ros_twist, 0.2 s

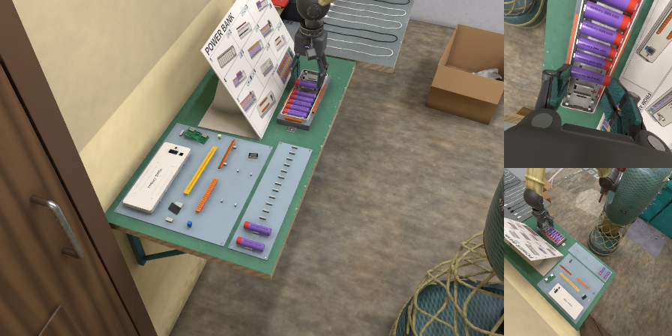R 616 -477 69, 0 0 -100, 96 -27 0, 64. Camera 650 665 926, 8 -67 -74, -100 -9 -3

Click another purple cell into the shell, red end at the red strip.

twist: {linear: {x: -0.002, y: -0.002, z: -0.014}, angular: {x: 0.00, y: 0.00, z: 0.00}}
gripper: {position: 0.054}
